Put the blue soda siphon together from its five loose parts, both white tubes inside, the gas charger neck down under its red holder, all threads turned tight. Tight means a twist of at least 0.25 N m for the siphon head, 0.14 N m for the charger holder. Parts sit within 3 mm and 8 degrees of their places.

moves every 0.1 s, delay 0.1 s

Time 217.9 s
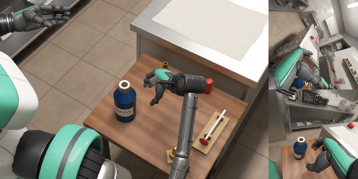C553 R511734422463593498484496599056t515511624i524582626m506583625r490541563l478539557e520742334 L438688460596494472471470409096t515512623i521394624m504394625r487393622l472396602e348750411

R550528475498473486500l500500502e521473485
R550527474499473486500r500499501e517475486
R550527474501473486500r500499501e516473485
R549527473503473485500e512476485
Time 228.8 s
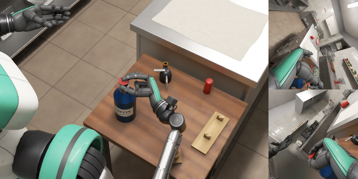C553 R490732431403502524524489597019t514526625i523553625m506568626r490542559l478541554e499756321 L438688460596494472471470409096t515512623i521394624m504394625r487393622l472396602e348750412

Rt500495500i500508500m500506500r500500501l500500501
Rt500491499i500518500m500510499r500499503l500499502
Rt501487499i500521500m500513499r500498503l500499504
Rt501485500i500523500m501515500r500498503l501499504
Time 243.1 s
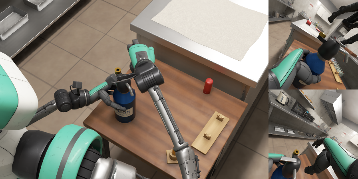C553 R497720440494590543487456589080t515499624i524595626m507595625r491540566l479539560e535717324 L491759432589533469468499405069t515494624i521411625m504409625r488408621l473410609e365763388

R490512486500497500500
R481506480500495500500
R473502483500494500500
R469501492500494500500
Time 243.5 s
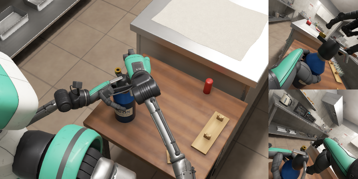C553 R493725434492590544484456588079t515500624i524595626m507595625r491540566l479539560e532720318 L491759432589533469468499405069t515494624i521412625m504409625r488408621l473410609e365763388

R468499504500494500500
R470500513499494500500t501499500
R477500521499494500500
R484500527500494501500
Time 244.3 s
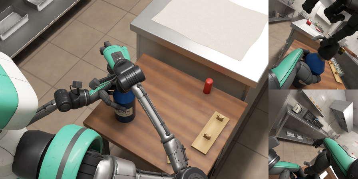C553 R477726446485590541468456584083t516497624i524595626m507595625r491540566l479539560e532725338 L490759432589532469468499405069t515494624i521411625m504409625r488408621l473410609e365763388

R529500507501494500500t498503501
R531500497501494500500t496501500
R528500486500494500500
R522501478500494500500t496499499
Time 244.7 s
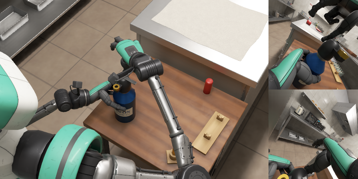C553 R486726450482590540461456581079t518501625i524595626m507595625r491540566l479539560e533722337 L491759432589532469468499405069t515494624i521411625m504409625r488408621l473410609e365763388

R513501472500494500500t497497499e505482467
R503501468500494500500e502482468
R490501469500494500500t499496500e500486472
R481501474499494500500t500496500e498494481
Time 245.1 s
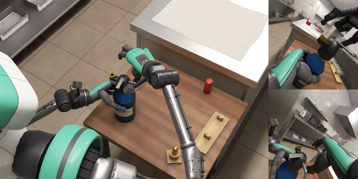C553 R493726439478590539454456577078t513502624i524595626m507595625r491540566l479539560e535714324 L491759432589532469468499405069t515494624i521412625m504409625r488408621l473410609e364763388

R473500482499494500500e499497493
R469500491500494500500t502498500e502495503 Lt501451488r500508500l500501500
R468500502500493500500e504499517
R471500511499494500500t503500500
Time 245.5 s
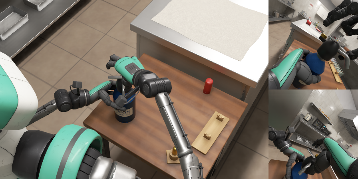C553 R484726431476590537448456573081t512498624i524595626m507595625r491540566l479539560e535712319 L490759432589532469468499405069t515494624i521411625m504409625r488408621l473410609e364763388

R477500521500494500500t503501500
R484500527500494501500t503502500
R495500529500494501500t502503500
R505500528500494500500t501504500
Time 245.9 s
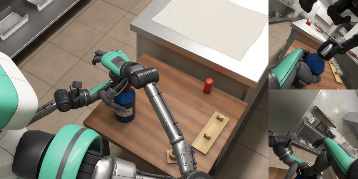C553 R473726438472590533441457568084t515496624i524595626m507595625r491540566l479539560e534721334 L490759432589533469468499405069t515494624i521411625m504409625r487408621l473410609e364763388

R516500523501494500500t500504501
R524500517501494500500t498504501
R529500507500494500500t496501500
R530500497500494500500t495499500
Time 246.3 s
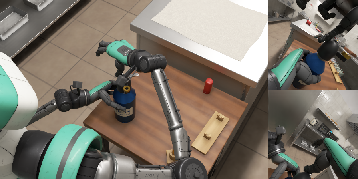C553 R477726447469590531436456563079t519501625i524595626m507595625r491540566l479539560e531725345 L491759432589533469468499405069t515494624i521411625m504409625r487408621l473410609e365763388

R527501486500494500500
R522501478500494499500t497497499
R513501472500494499500t498496499
R503501468500494500500t499496499
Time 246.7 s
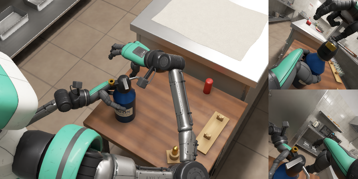C553 R489726443467590528430457556077t514503625i524595626m507595625r491540566l479539560e532724341 L491759432589533469468500405069t515494624i521412625m504409625r487408621l473410609e364763388

R491500469500494500500t500496500
R482500473500494500500
R475500481499493500500t502497500
R470500490499493500500
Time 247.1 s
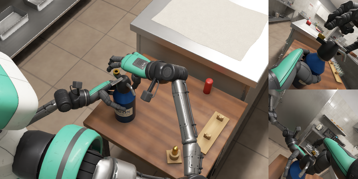C553 R486726430465590526425457550081t512498624i524595626m507595625r491540566l479539560e533721330 L490759432589533469468500405069t515494624i521412625m504409625r487408621l473410609e364763388

R468500501499494500500t503500500
R470500511500494501500t504501500
R477500520500494501500t503503500
R485500526500494500500t503504500
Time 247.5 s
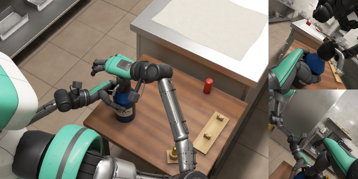C553 R474727429463590522420457542084t514495624i524595626m507595625r491540566l479539560e532725337 L490759432589533469468500405069t515494624i521412625m504409625r487408621l473410609e364763388

R496500529500494500500t501505501
R506500528500494500500
R516500523501495500500t498503501
R524500517501495500500t496501500
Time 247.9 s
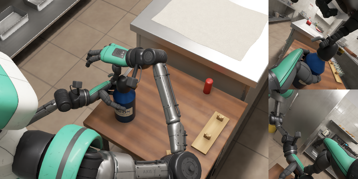C553 R471727441461590518417457535080t519500625i524595626m507595625r491540566l479539560e528728352 L490759432589532469468499405069t516494624i521411625m504409625r487408621l473411609e365763388

R529500507500494500500
R530500498500494500500t496498499
R523501494t496497499e506493495
R514500494t497496499e505495494
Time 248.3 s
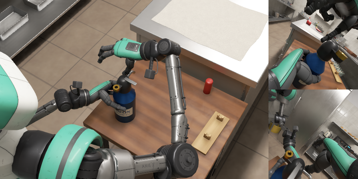C553 R482726444459590515414457528077t516503625i524595626m507595625r491540566l479539560e527727357 L491759432589533469468499405069t515494624i521412625m504409625r487408621l473410609e365763388

R500497500t498496500e501498501
R491494506t500496500
R490488506500499500500t501498500
R496482502500499498500t502500500
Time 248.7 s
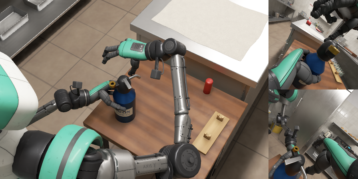C553 R484725444459590515414457528081t513499624i524595626m507595625r491540566l479539560e528725357 L490759432589533469468500405069t515494624i521411625m504409625r487408621l473410609e364763388

R502472494498500492500t502501500
R505468487495501485500
R509482478493501479500
R511503473493500477500
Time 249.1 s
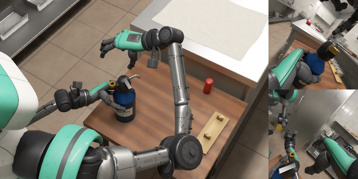C553 R484715441470595512410468529081t515499624i524595626m507595625r491540566l479539560e529719361 L491759432589533469468500405069t515494624i521412625m504409625r487408621l473410609e364763388

R509516478494500481500
R505519487495500487500
R502513495497500493500
R500506499499500497500
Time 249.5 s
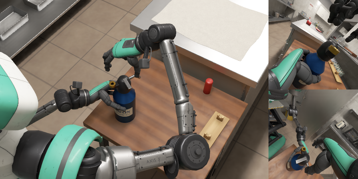C553 R488719433495600504405494531080t515499624i524595626m507595625r491540566l479539560e532714358 L490759432589533469468500405069t515494624i521411625m504409625r487408621l473410609e364763388

Lr501508500l499500500
hold
hold
R500506500499505499500t500505500i500496500m500495500
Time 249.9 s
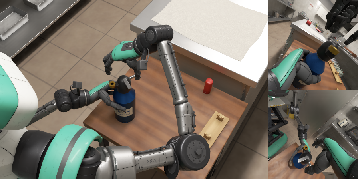C553 R489721432499600502405499531080t515499624i524595626m507595625r491540566l479539560e533714357 L490759432589533469468500405069t515494624i521411625m504409625r488408621l473410609e364763388

R501513500499509499500
R501520500499507499500t500505500i500496500m500495500
R501524500500503500500t500503500i500496500m500497500
R500523500t500511500i500495500m500495499r500500499l500500499
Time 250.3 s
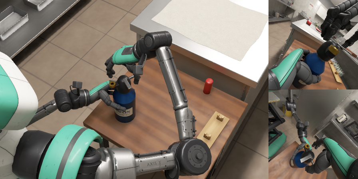C553 R489728432501600500408501539070t515504624i524590626m507589625r491540566l479539560e533715354 L490759432589533469468500405069t515494624i521411625m504409625r488408621l473410609e365763388

R500518500t500502500i500499500m500499500r499500500l501500500
R500510500t500499500i500499500
Rr500500501
hold
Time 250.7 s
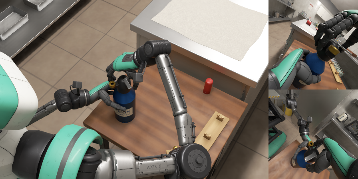C553 R489734432500600501408500540064t515508624i524587626m507587625r490540565l479539559e533718351 L490759432589533469468499405069t515494624i521411625m504409625r488408621l473410609e364763388

hold
Rt500506500i500495500m500494500
Rt500511500i500490500m500489500
Rt500512500i500489500m500488500
Rt500511500i500488500m500488500
Rt500501500i500499500m500499500
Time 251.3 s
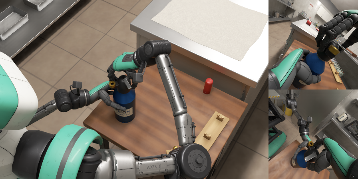C553 R489734432500600501408500540051t515514624i524580626m507580625r490540566l479539560e533718351 L490759432590532469468499405069t515494624i521411625m504409625r488408621l473410609e364763388

Rt501518496i499492498m499492497r500500498l500500498
Rt503535489i498484496m499484494r500500497l500500497
Rt504543484i498478494m499479492
R500500501500502500500t504541484r500500497l501500497
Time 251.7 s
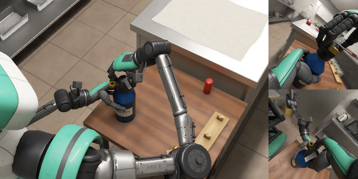C553 R489734432500600501408500540042t515519624i524576625m506577625r490540564l479539557e533718351 L490759432590532469468499405069t515494624i521411625m504409625r488408621l473410609e365763388

R500500501500506500500t504544482i498475493m500475491r500500497
R500500500500513500500r500500497l501501498
R500500500500521500500r500500497l500500498e506492483
R500500500500529500500
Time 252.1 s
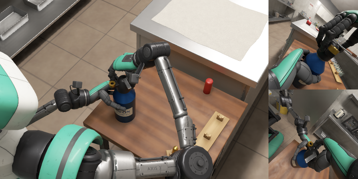C553 R489734432501600501412500548041t514520624i525575625m507576625r491540561l480539555e534717349 L490759432589532469468499405069t515494624i521411625m504409625r488408621l473410609e364763388

R500500500500535500500t507544482r500501497l500500498
R501500500500538500500
R501500501500539500500t509542483i495477494m498476492r499501498
R501500501500538500500t509541484i495478494r499501499l500501499
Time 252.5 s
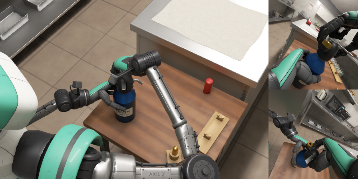C553 R489734432501600500444500583041t512520624i526574625m508577625r491541558l479540553e536713341 L491759432589532469468499405069t515494624i521411625m504409625r488408621l473410609e364762388

R501499501500536500500
R501499501500532499500
R501500500500528499500t513540485m499477492r500502499l500501499
R502500500500523499500t516540486i496480495
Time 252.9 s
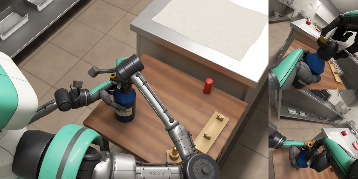C553 R489734432501600500495500600040t507520624i525573625m507577625r490542557l479541552e536713341 L491759432589532468467499406069t515494624i521411625m504409625r488408621l473409609e364762389

R502499500500518499500t518539486i496481495m498478493
R502499500499513500500t520538487i496482495
R502500500499508500500t521536488i496483496m497479494
R503500500499505499500t522535489i496484496 Lt503452488l500502501
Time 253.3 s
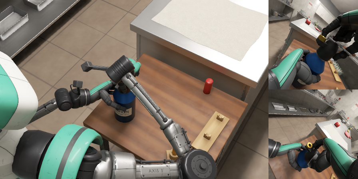C553 R488734432500600501515499599040t506520623i526573625m508577625r490543556l478541551e535715345 L491759431589532467466499406068t514493624i522411625m504409625r488408621l473409609e364762389

Rt522534489i495484496m498480494
Rt522533489m499481494
Rt522533489i495484496m499482494
Rt522532490
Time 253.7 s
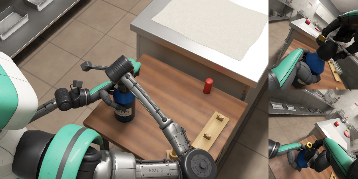C553 R489734432501600500516499599041t508519624i526573625m507576625r490543556l478541551e535715345 L491759431589532467465499406068t514493624i522411625m505409625r488408621l473409608e364762390

R502499500499501500500t512517498i497492499m499491498
R502499500499496500500t499500500i500499500m500500501
R502500499500492500500t499500500i500501500m500501500 Lt504453488r500509500
R502500499500489500500t499499500i500501500m500502500
